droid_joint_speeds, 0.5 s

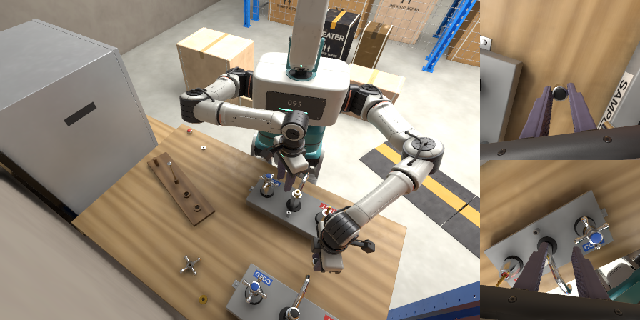R joints 108 11 -87 96 -71 94 -40, 381 19 182, 0 1 -100, -81 -59 0, 41. L joints 102 25 -112 70 -74 78 -38, 570 172 53, 1 0 -100, 98 18 1, 26. Torso joints 341. Base. Camera 859 17 870, -60 -19 -78, -27 96 -3

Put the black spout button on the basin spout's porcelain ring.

[-0.03, 0.74, 0.04, 0.49, 0.00, 0.11, -0.21, 0.68, 0.36, 0.11, 0.06, 0.71, 0.12, 0.09, 0.65, 0.87, 0.001, 0.000, 0.000, 0.000]
